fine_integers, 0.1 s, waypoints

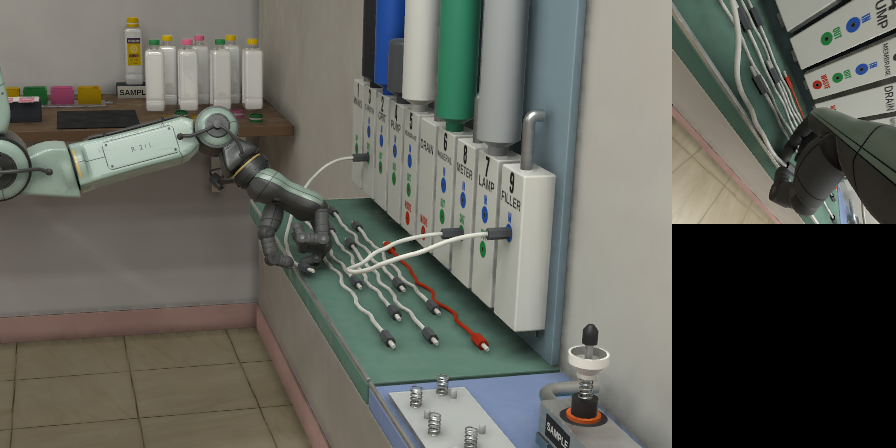R 595 -82 6, -1 -48 -88, 100 -2 0, 4, tips 22 35 129, 25 63 131, 8 53 89, -13 49 79. Camera 162 -1747 552, 27 93 -26, 96 -28 2
59484,-8212,625,19607,19249,-4966,404,2223,3470,12869,2504,6310,13081,800,5257,8907,-1335,4869,7919

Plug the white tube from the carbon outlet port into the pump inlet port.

59376,-8306,533,19618,19242,-4979,69,2323,4170,12569,2704,5510,12681,798,5155,8564,-1335,4867,7565
